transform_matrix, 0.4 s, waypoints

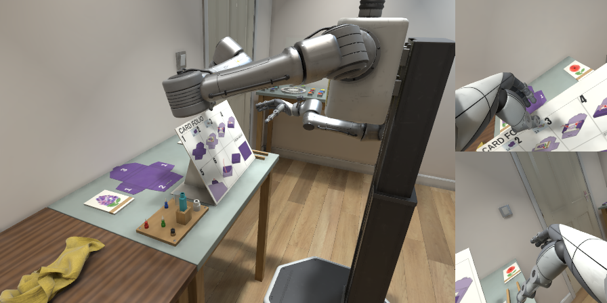R 454 -287 986, 76 51 -40, 63 -73 27, 104, tips 9 -10 133, 25 112 135, 7 113 135, -11 113 131. L 571 56 1089, -4 0 -100, -100 -3 4, 28, tips 15 -29 134, 25 -73 135, 6 -73 135, -11 -73 131. Base. Camera 17 1012 1398, 39 -82 -41, -90 -44 1
right matrix: 0.161 0.629 0.760 0.454 0.456 -0.731 0.508 -0.287 0.875 0.265 -0.405 0.986; gripper: 0.104; thumb: 0.009 -0.010 0.133; index: 0.025 0.112 0.135; middle: 0.007 0.113 0.135; ring: -0.011 0.113 0.131
left matrix: 0.035 -0.999 -0.036 0.571 -0.999 -0.035 0.002 0.056 -0.003 0.036 -0.999 1.089; gripper: 0.028; thumb: 0.015 -0.029 0.134; index: 0.025 -0.073 0.135; middle: 0.006 -0.073 0.135; ring: -0.011 -0.073 0.131
base: 0.000 0.000 0.000

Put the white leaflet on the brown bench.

right matrix: 0.160 0.629 0.761 0.454 0.457 -0.730 0.508 -0.287 0.875 0.266 -0.404 0.986
left matrix: 0.035 -0.999 -0.036 0.564 -0.999 -0.035 -0.001 0.055 -0.001 0.036 -0.999 1.053; gripper: 0.012; thumb: 0.016 -0.047 0.129; index: 0.024 -0.063 0.132; middle: 0.006 -0.068 0.133; ring: -0.011 -0.070 0.131
